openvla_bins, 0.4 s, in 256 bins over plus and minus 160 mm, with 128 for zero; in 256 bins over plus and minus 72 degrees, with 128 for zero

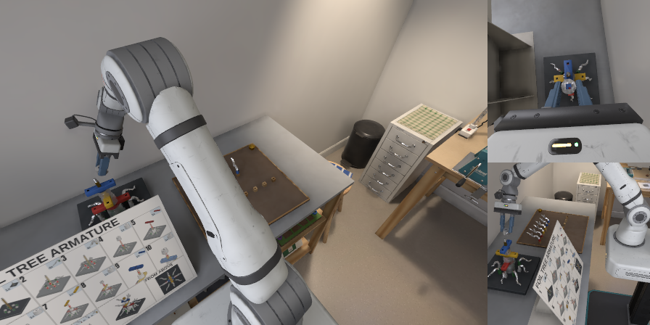R -440 16 726, -41 81 42, -56 -59 58, 28. Base. Camera 781, 0 -69 -72

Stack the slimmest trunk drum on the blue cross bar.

122 132 125 128 128 128 57 128 128 128
